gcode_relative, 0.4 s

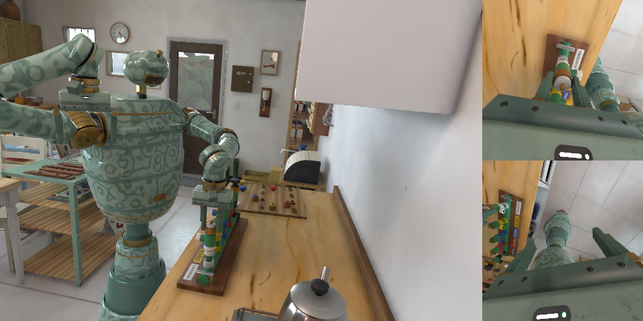R 252 -332 442, 0 0 -100, -50 -87 0, 110. L 488 -99 187, 0 0 -100, -91 -42 0, 35. Base. Camera 999 -735 619, -54 80 -26, 82 57 8

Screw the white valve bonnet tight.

T2 G91 G1 X0.5 Y-0.3 Z-0.4 A0.0 B0.0 C-47.3 S30.6
